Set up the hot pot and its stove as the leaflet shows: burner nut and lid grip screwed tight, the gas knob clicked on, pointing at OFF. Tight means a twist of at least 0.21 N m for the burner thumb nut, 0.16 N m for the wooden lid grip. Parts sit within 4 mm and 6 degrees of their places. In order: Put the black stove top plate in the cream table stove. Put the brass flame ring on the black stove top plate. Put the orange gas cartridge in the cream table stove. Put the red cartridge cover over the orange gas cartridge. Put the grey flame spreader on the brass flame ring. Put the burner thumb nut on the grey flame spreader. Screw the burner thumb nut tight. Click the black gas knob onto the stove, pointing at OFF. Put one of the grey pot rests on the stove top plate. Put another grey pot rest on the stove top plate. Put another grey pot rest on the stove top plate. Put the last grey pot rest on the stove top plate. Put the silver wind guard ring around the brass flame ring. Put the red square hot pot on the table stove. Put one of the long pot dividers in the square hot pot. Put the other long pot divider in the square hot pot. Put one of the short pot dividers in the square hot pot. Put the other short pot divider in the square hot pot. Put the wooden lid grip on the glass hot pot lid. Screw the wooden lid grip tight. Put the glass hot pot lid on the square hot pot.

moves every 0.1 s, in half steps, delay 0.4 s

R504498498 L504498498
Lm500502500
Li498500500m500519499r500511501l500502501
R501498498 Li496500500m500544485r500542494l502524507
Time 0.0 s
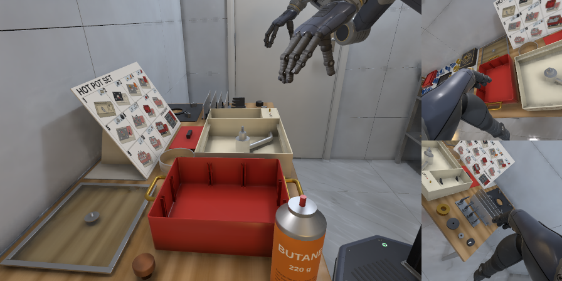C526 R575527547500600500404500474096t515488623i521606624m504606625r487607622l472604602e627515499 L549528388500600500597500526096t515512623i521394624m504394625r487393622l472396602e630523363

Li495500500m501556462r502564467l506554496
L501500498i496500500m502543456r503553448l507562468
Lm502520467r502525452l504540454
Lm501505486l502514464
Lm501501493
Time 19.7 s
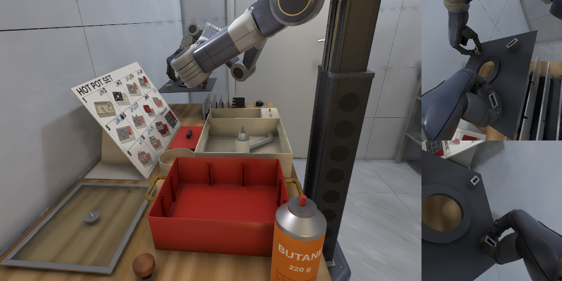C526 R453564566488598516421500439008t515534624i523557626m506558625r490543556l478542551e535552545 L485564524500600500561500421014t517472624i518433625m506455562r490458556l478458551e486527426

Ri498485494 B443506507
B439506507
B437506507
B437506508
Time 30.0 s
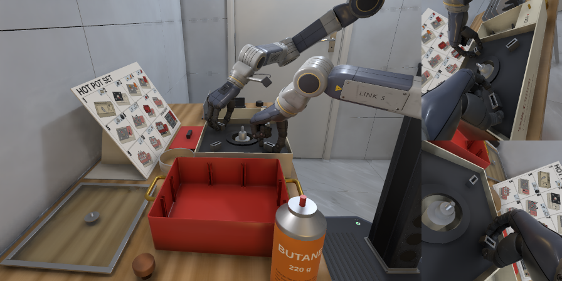C526 R502579445486598516420498440026t515526624i525569625m506566625r490541561l479540555e573533518 L534579403498600500560501420028t517482624i516422626m506457570r490459561l478460555e609541334

R517450518498496499500t499490500i501508500m500511500 L501446486500494500500t500510500i500491500r500501503
R537450540497494498500t499482500i501517500m500519500r500500502l501500502e518488549 L500434463500486500500t500518500i500482500m500500501r500500502l500500502
R557466560495492496500t500477500i500521500m500523500e539500567 L498438439500476500500t501519500i500480500r500500501
R571486576495488494500m500516500 L497452420500468500500l501500501
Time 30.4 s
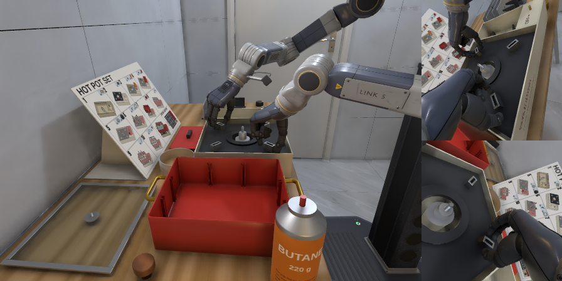C526 R502574445486598515420498440027t515526624i523569626m506567625r490541564l478540557e572532519 L534574402498600500561501421029t514484624i515423626m506457574r490459564l478460558e608540333

R575500579493486492500r500499501l500500501 L496462412500464497500l501501501e534482478
R574502581494488491500 L495464411500464497500e530478480
R574502581494488491500 L495466411501464498500e529482484
R577502581494486491500 L495466411500464500500e526484485
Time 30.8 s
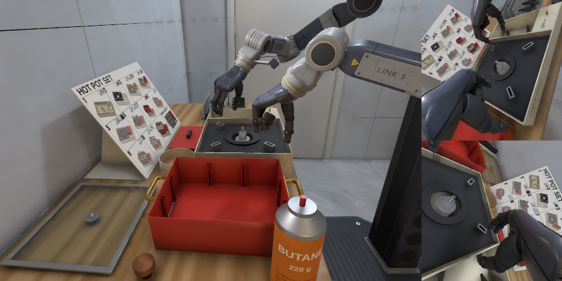C526 R515568459488599511425498434072t515504625i524590626m507590626r490541565l479540559e581533533 L533562387498600500576501435059t515504624i515402626m506457574r490459566l478460559e613536329

R577502581494486491500 L496468419500468500500e520484487
R576502582494488491500 L497472435500474500500
R574506581494488491500 L499480454498482499500
R573510580496488489500 L500488470498488499500
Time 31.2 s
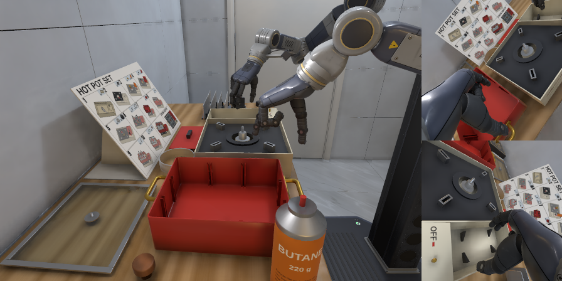C526 R529568475492599506430498428075t515502624i523591626m507591626r490540566l478539559e602536547 L531556369499600500589501455061t515505624i515402626m506457574r490459566l479461560e620532325

R560530563497490490500e578498509 L499494484500494500500
R537560538499494494500e558510493 L501498496
R517566518500496497500e532516487
R505550506
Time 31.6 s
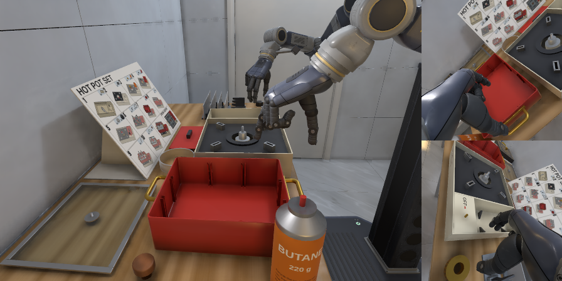C526 R546569492497600501437499422075t515502624i523591626m506591626r490540566l478539559e625537553 L531551358500600500595500470061t515505624i515402626m506457574r490459566l479461560e622529323

R502528501
hold
hold
hold
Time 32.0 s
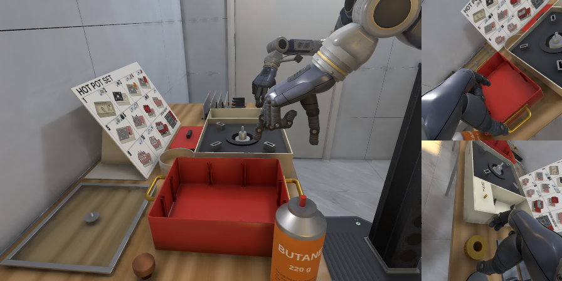C526 R551582497500600500440500420075t515502624i523591626m506591626r490540566l478539559e634540551 L530551357500600500595500470061t515505624i515402626m506457574r490459566l479461560e622529323

hold
hold
R501500498
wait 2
R502502501
R502514501
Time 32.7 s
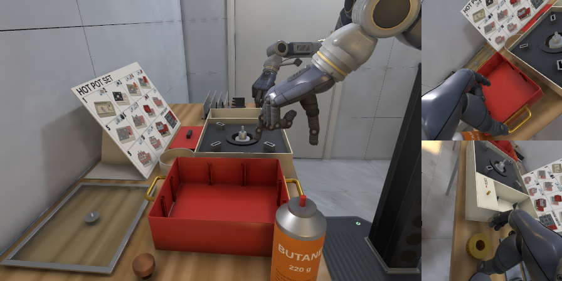C526 R551583497500600500440500420075t515502624i523591626m506591626r490540566l478539559e634540550 L530551358500600500595500470061t515505624i515402626m506457574r490459566l479461560e622529323

R503526500
R503534500
R502536501
R502530501
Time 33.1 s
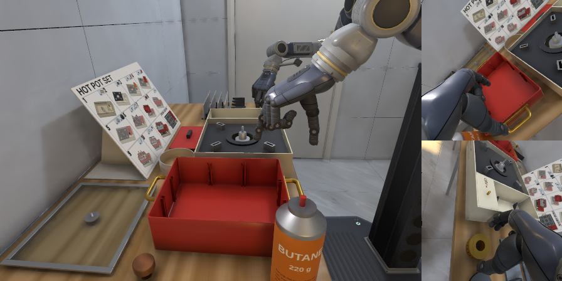C526 R551584497500600500440500420075t515502624i523591626m506591626r490540566l478539559e634541550 L531551358500600500595500470061t515505624i515402626m506457574r490459566l479461560e622529323

R502522501
R503512500
hold
hold
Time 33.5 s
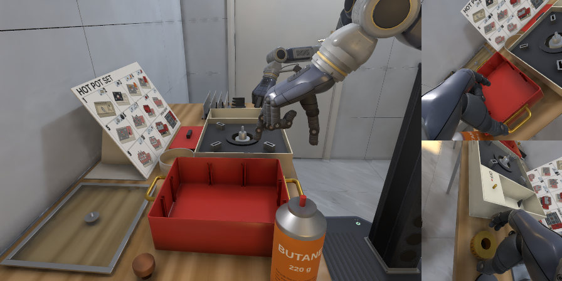C526 R551592497500600500440500420075t515502624i523591626m506591626r490540566l478539559e636543548 L531551358500600500595500470061t515505624i515402626m506457574r490459566l479461560e622529323

Rt500504500i500497500m500496500
Rt500505500i500496500m500495500
hold
Rt500505500i500496500m500495500
Rt500504500i500496500m500495500
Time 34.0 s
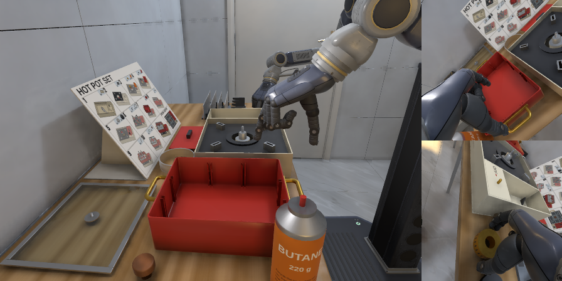C526 R551594497500600500440500420071t515503624i523589626m506590626r490540566l478539559e636543547 L531551358500600500595500470061t515505624i515402626m506457574r490459566l479461560e622529323

Rt500504500i500496500m500495500
Rt500504500i500496500m500495500
Rt500504500i500496500m500495500
Rt500504500i500496500m500495500
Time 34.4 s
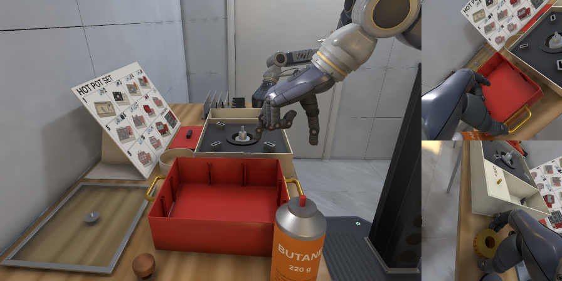C526 R551594497500600500440500420060t515509624i523584626m506583626r490540566l478539559e636543547 L531551358500600500595500470061t515505624i515402626m506457574r490459566l479461560e622529323

Rt500504500i500495500m500498500
Rt500499500i500495500m500500499
Ri500498500
Rt500508499i500497499m500495499r500500499l501500499
Rt501518498i500494499m500491499r500500497l501500497
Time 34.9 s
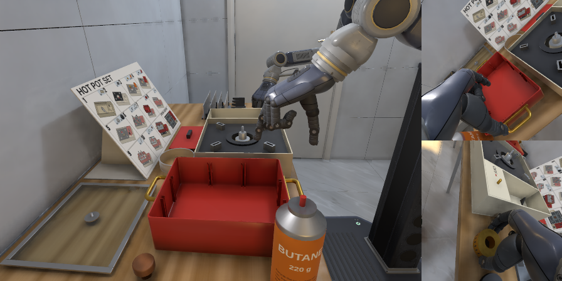C526 R551594497500600500440500420052t515513625i523579626m506579626r490540566l478539559e636543547 L530551357500600500595500470061t515505624i515402626m506457574r490459566l479461560e622529323

Rt501523496i499489498m500488497
Rr500500497
Rt501522496i499488498m499488497r500500497l500500498
Rl500500498
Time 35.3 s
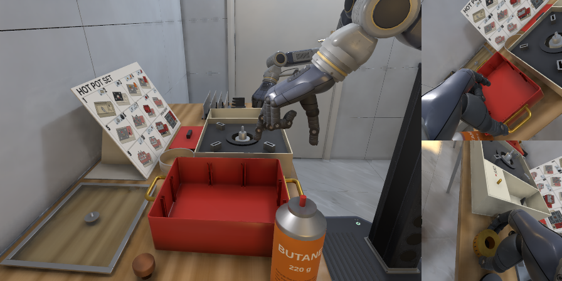C526 R551594497500600500440500420049t515514624i524578625m507578625r490540564l479540558e636543547 L531551358500600500595500470061t515505624i515402626m506457574r490459566l479461560e622529323

Rt501522496r500500497l500500498
R502494501r500501497l501501498
R502478501
R500456500r500501497l500501498
R501430498
R501410496
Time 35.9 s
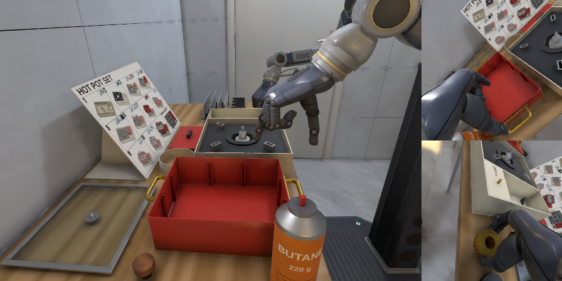C526 R551594497500600500440500420048t515514624i524577625m506577625r490540560l479540555e636543547 L530551358500600500595500470061t515505624i515402626m506457574r490459566l479461560e622529323

R494408481r500501499l500501498e461470526
R483416460e438470523
R471440436e416480509
R464464418r500501499e405490493
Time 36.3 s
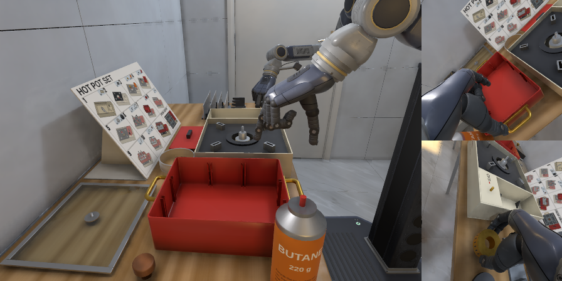C526 R550579497500600500440500420048t515514624i524577625m506577625r490541557l478541552e633540551 L530551358500600500595500470061t515505624i515402626m506457574r490459566l479461560e622529323

R461478408e400492480
R460484407499502502500e402492471
R461486408e404490461
R461486408e408488453
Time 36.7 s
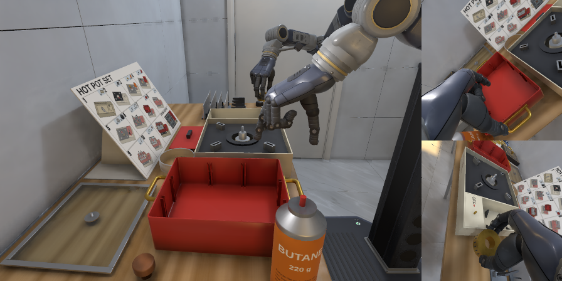C526 R544566483500600500440500420048t515514624i524577625m506577625r490542557l478542551e616535553 L530551358500600500595500470061t515505624i515402626m506457574r490459566l479461560e622529323

R460486410e410484447
R460486410e414482441
R459486409e422480434
R459488409e429476429
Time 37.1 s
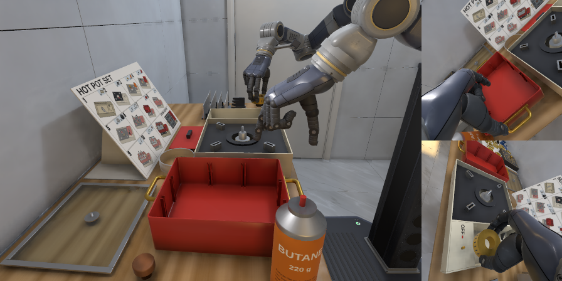C526 R535563462500600500439500420048t515514624i524577625m506577625r490542556l478542551e594532544 L530551357500600500595500470061t515505624i515402626m506457574r490459566l479461560e623529323

R460488410e435474426
R462490414e444476425
R469506429
R476522449
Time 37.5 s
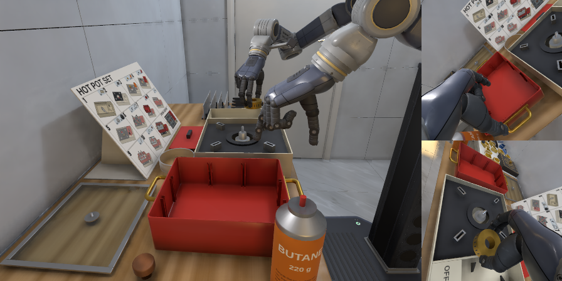C526 R526560441500600500439501420048t515514624i524577625m506577625r490542556l478542551e576527530 L530551357500600500595500470061t515505624i515402626m506457574r490459566l479461560e623529323

R486530475
R497528498
R501516506
hold
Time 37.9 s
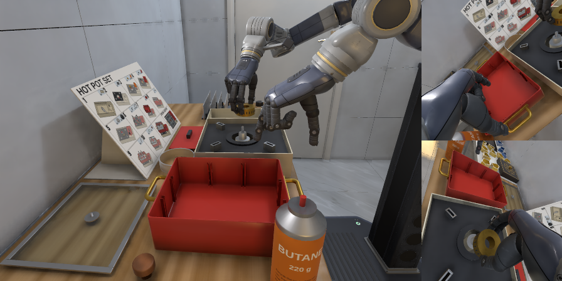C526 R519561426500600500439500420048t515514624i524577625m506577625r490542556l478542551e566524515 L530551357500600500595500470061t515505624i515402626m506457574r490459566l479461560e623529323

hold
hold
R503498502
hold
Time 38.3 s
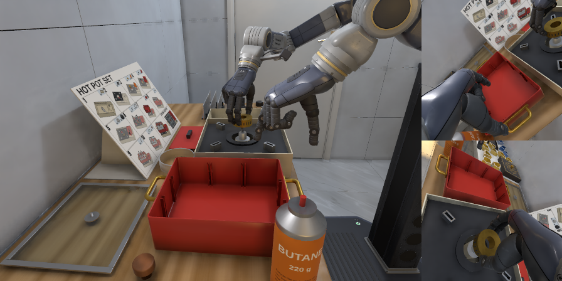C526 R518566424500600500439500420048t515514624i524577625m506577625r490542556l478542551e567526514 L531551358500600500595500470061t515505624i515402626m506457574r490459566l479461560e623529323

R505500504
R505506504500498497500
R503516502
R503526502
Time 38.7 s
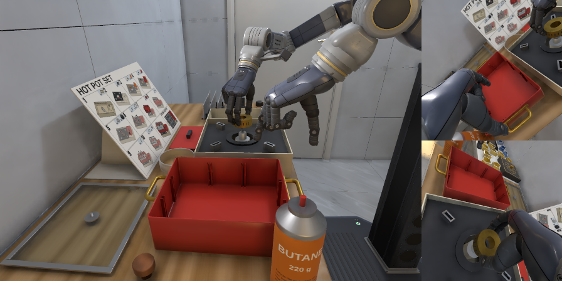C526 R518566424500600500439500420048t515514624i524577625m506577625r490542556l478542551e567526515 L530551357500600500595500470061t515505624i515402626m506457574r490459566l479461560e623529323

R503528502
R502522501
R503512502
R503502502
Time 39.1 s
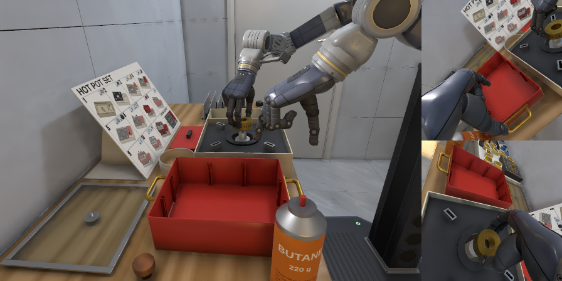C526 R518570424501600500440501420048t515514624i524577625m506577625r490542556l478542551e568528514 L530551357500600500595500470061t515505624i515402626m506457574r490459566l479461560e623529323

hold
hold
hold
hold
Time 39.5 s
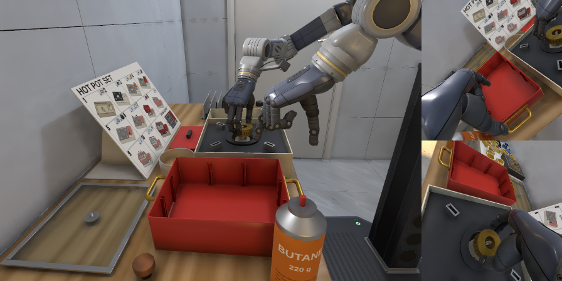C526 R518573424501600500440501420048t515514624i524577625m506577625r490542556l478542551e569530514 L530551357500600500595500470061t515505624i515402626m506457574r490459566l479461560e623529323

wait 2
R503508502
R502518504e503504502
R502520504e503504502
R503516502e504504501
R503508502
hold
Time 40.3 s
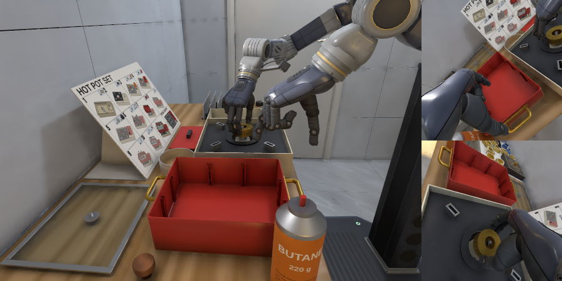C526 R518575424501600500440500420048t515514624i524577625m506577625r490542556l478542551e570531514 L530551357500600500595500470061t515505624i515402626m506457574r490459566l479461560e623529323

hold
R502500504t500511499i499494500m500494499
Rt500499500i500499500m500499500
Rt500498500i500501500m500501500
